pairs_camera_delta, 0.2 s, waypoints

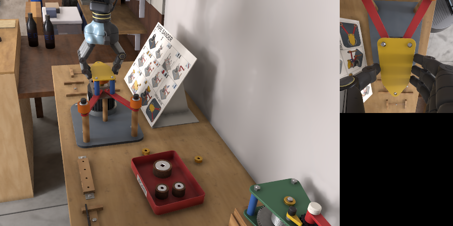R -243 -156 1295, -10 86 50, -95 6 -29, 70, tips 0 -48 176, 30 45 178, 0 45 178, -30 44 178. Camera 1572, 7 -86 -51

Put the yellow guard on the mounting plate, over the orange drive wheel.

position x=-1 y=+2 z=+1 rotation rx=+0.1 ry=-0.6 rz=-0.4 grip=-15 thumb thumb_x=+0 thumb_y=+12 thumb_z=-1 index index_x=+0 index_y=-6 index_z=+0 middle middle_x=+0 middle_y=-5 middle_z=+0 ring ring_x=+0 ring_y=-6 ring_z=-1
